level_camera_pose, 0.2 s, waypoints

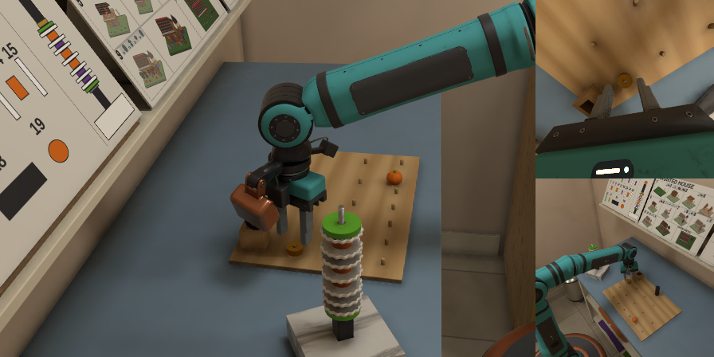R -1 692 952, 0 100 0, 77 -1 -64, 42. Camera 1564, -4 52 85, 100 7 0
R500673488500600500577499436042

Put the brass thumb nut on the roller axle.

R500674488500600500577499436042
